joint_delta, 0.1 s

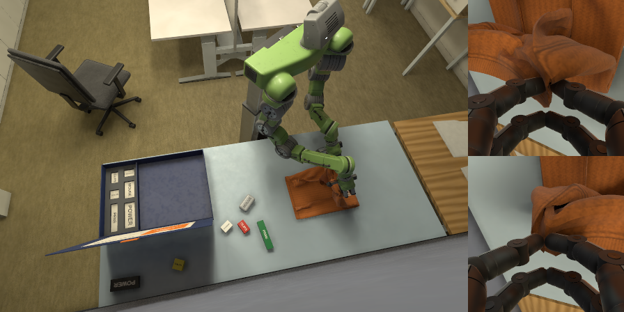R joints -9 -5 44 87 141 124 0, 573 -105 196, 43 13 -89, -78 56 -29, 0, tips 18 -9 144, 18 7 143, -18 5 142, -18 -5 142. L joints -45 -23 49 101 22 -128 48, 433 -14 193, 53 2 -85, -72 55 -43, 1, tips 19 10 144, 18 -7 144, -18 -5 143, -18 5 143. Torso joints 719. Base. Camera 429 -820 1459, -29 31 -91, 69 72 2

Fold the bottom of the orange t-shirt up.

R498503499498499500502500t500524486i500468479m500470481r500530480 L503500500501501500497499t500475485i500534477m500532478r500468477 B500499500
